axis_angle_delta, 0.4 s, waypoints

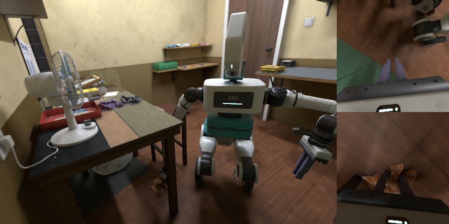R 68 -483 14, -1 -17 -99, 98 -19 2, 36. L 371 277 571, 2 -20 -98, -100 2 -2, 16. Base. Camera 1054 -99 1134, -88 -27 -38, -27 96 -6

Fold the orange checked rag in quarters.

right position: 0.1 0.1 -0.1; rotation: -0.29 -0.82 -0.50 0.1; gripper: 2.6
left position: 0.0 0.0 0.0
base: 0.0 0.0 0.0
